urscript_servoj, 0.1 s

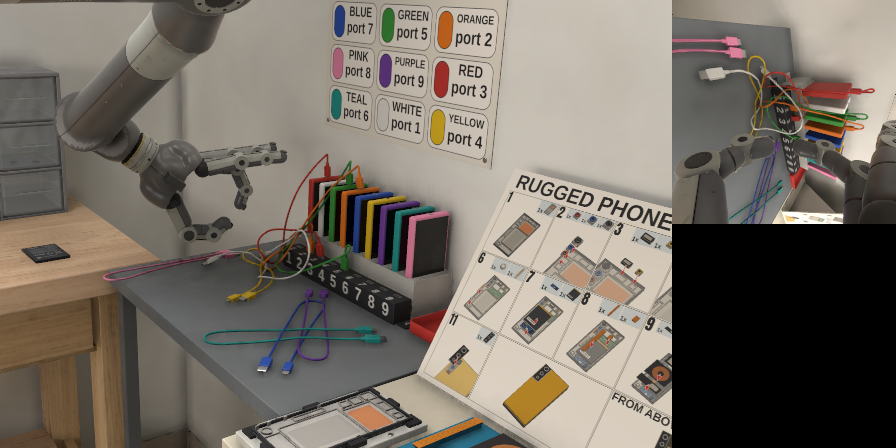R joints 34 83 55 117 67 -107 -10, 659 0 116, 68 -44 -59, 46 -37 81, 21, tips 0 -23 158, 30 123 158, 0 21 160, -30 124 157. Torso joints 918. Base. Camera -263 -810 473, 80 53 -29, 56 -83 4
servoj([0.5992, 1.4507, 0.9553, 2.0384, 1.1716, -1.8629, -0.1733])
rq_move(220)
set_thumb([0.000, -0.023, 0.158])
set_index([0.030, 0.123, 0.158])
set_middle([0.000, 0.021, 0.160])
set_ring([-0.030, 0.124, 0.157])
set_torso([0.918])
set_base([0.000, 0.000, 0.0000])

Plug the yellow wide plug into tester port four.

servoj([0.6566, 1.4083, 0.8762, 2.0965, 0.9341, -1.7526, -0.2746])
set_thumb([0.000, -0.024, 0.158])
set_index([0.030, 0.125, 0.157])
set_torso([0.916])
set_base([0.000, 0.000, -0.0003])
